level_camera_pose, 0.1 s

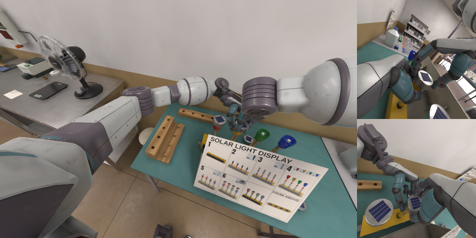R 294 426 336, -2 100 0, 83 2 55, 47, tips 21 23 153, 34 93 155, 8 89 154. L 294 468 351, -22 44 -87, -97 0 24, 21, tips 22 -30 153, 23 -86 155, 9 -56 79. Base. Camera 691, 0 75 66, 100 0 0
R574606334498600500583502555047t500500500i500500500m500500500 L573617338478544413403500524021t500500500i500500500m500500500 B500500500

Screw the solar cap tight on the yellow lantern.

R573607334499600500599501510033t505532492i498482497m500487496 L574617338479544413403500524006t504469491i504530490
